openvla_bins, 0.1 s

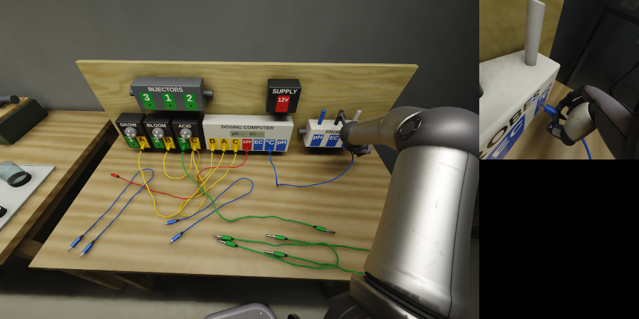R 415 -34 725, -4 26 97, 100 7 2, 2, tips 14 28 91, 15 47 92, 5 38 52, -9 37 47. Base. Head -12 48. Camera 602, 0 -67 -74

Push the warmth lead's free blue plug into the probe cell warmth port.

127 126 130 128 128 128 0 128 128 128 128 128 128 128 128 128 128 128 128 128 128 128 128 128
